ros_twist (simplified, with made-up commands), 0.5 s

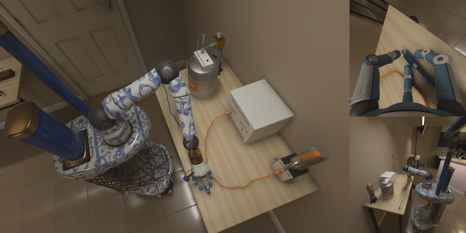R 383 -387 842, 0 -74 -67, 1 67 -74, 36, tips 0 -26 147, 23 13 146, -23 13 146. Base. Camera 297 -464 1760, 7 49 -87, 93 -34 -11

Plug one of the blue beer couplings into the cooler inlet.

twist: {linear: {x: 0.001, y: 0.001, z: -0.011}, angular: {x: 0.00, y: 0.00, z: 0.00}}
gripper: {position: 0.026}
thumb: {thumb_x: 0.000, thumb_y: 0.014, thumb_z: 0.000}
index: {index_x: -0.008, index_y: -0.006, index_z: 0.000}
middle: {middle_x: 0.009, middle_y: -0.005, middle_z: 0.001}
cmd_vel: {linear: {x: 0.000, y: 0.000}, angular: {z: 0.000}}
